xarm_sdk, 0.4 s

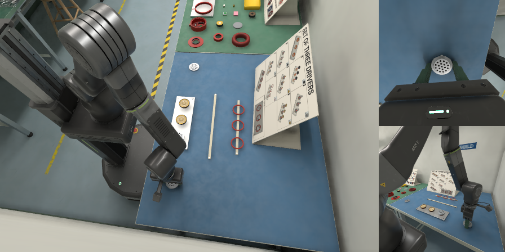R 381 -268 15, 0 0 -100, -100 0 0, 53. Base. Camera 551 -449 840, -14 46 -88, 99 13 -9
arm.set_servo_cartesian([380.9, -267.7, 14.8, -179.9, 0.1, -90.1])
arm.set_gripper_position(410)
base.move(0.0, 0.0, 0.0)

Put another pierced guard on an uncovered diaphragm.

arm.set_servo_cartesian([380.7, -255.0, 45.6, -179.9, 0.1, -90.1])
arm.set_gripper_position(373)
base.move(0.2, -0.1, 0.0)
